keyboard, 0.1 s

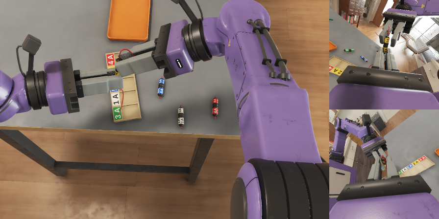R -70 568 309, -91 40 -8, 11 42 90, 19. L -92 600 294, 96 15 23, 27 -36 -89, 11. Camera 769, 0 93 36, 100 0 0

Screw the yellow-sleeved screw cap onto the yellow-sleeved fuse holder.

R> r1 x15 L> x11
